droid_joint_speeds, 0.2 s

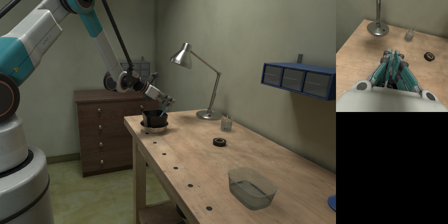R joints 1 51 144 -48 52 -117, 837 -162 150, 61 -59 -53, -71 -70 -3, 8. Torso joints 208. Camera -295 -606 480, 89 35 -30, 38 -92 4

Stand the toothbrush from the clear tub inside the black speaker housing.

[0.00, 0.04, 0.03, 0.00, 0.00, 0.00, 1.00, 0.000]
